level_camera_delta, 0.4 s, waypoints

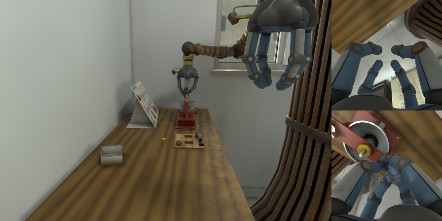R 138 237 1377, 0 100 -1, 20 1 98, 0, tips 0 -4 174, 9 -18 177, 19 -4 167, 7 16 165. L 246 53 498, 0 100 0, -9 0 100, 36, tips 0 28 179, 27 0 179, 0 -27 179, -27 0 179. Base. Camera 420, 0 24 97, 100 0 0

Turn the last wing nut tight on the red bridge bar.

R498499505502521500500t500521483i458518464m481477480r518484483 L500499501500500500499t500499500i500500501m500500501r500500501 B500500500
